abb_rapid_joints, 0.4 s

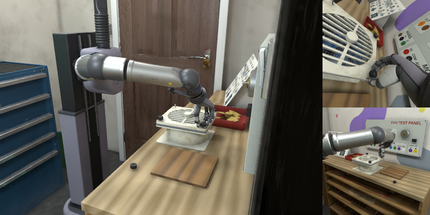R joints 107 46 64 69 -46 -58 -53, 594 -192 109, -1 -1 -100, 48 87 -2, 27, tips 13 20 104, 20 59 105, 5 60 105, -8 34 55. Torso joints 695. Base. Camera 777 -1035 463, -36 87 -33, 92 38 0
MoveAbsJ [107.5,46.4,63.8,68.6,-45.7,-57.7,-52.7], vmax, fine, tool0;
g_MoveTo 27.0;
Set_thumb [13.1,19.6,104.3];
Set_index [19.9,58.9,105.0];
Set_middle [5.1,59.6,105.1];
Set_ring [-8.4,33.7,55.4];
Set_torso [695.2];
Set_base [0.0,0.0,0.0];

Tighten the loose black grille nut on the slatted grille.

MoveAbsJ [98.4,31.4,70.5,37.9,-36.7,-87.7,-92.6], vmax, fine, tool0;
Set_thumb [13.1,19.9,104.1];
Set_middle [5.1,59.4,105.0];
Set_ring [-8.5,33.4,54.8];
Set_base [0.1,0.2,0.0];
